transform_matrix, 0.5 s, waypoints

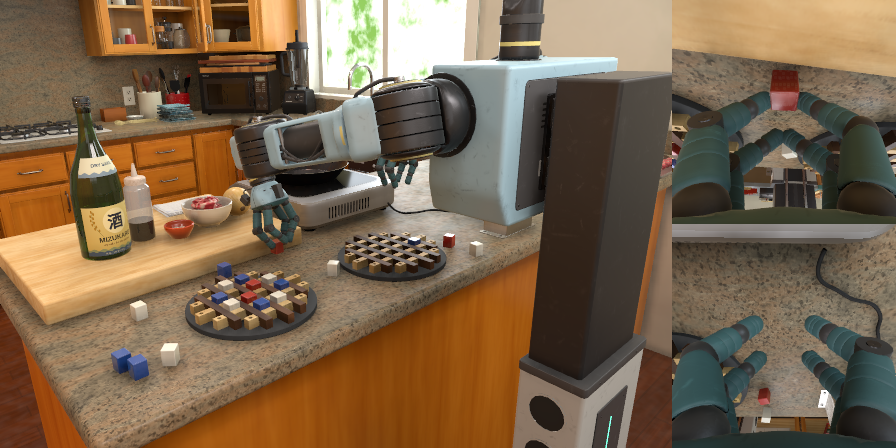R 534 -235 119, -1 0 -100, 3 -100 0, 34, tips 19 -25 131, 19 25 131, -19 25 131, -19 -25 131. L 523 151 51, -37 -6 -93, 16 -99 0, 17, tips 19 16 130, 19 -17 131, -19 -7 127, -19 5 127. Base. Camera -426 784 469, 73 -61 -32, -65 -76 -2
right matrix: 1.000 0.026 -0.006 0.534 0.026 -1.000 0.001 -0.235 -0.006 -0.001 -1.000 0.119; gripper: 0.034; thumb: 0.019 -0.025 0.131; index: 0.019 0.025 0.131; middle: -0.019 0.025 0.131; ring: -0.019 -0.025 0.131
left matrix: 0.916 0.159 -0.369 0.523 0.149 -0.987 -0.057 0.151 -0.373 -0.003 -0.928 0.051; gripper: 0.017; thumb: 0.019 0.016 0.130; index: 0.019 -0.017 0.131; middle: -0.019 -0.007 0.127; ring: -0.019 0.005 0.127
base: 0.000 0.000 0.000

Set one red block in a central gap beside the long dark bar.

right matrix: 1.000 0.026 -0.005 0.534 0.026 -1.000 0.000 -0.235 -0.005 0.000 -1.000 0.120; middle: -0.019 0.024 0.130
left matrix: 0.924 0.114 -0.366 0.423 0.104 -0.994 -0.045 0.069 -0.369 0.003 -0.929 0.088; gripper: 0.002; thumb: 0.019 0.008 0.128; index: 0.019 -0.004 0.126; middle: -0.019 -0.006 0.126; ring: -0.019 0.005 0.126
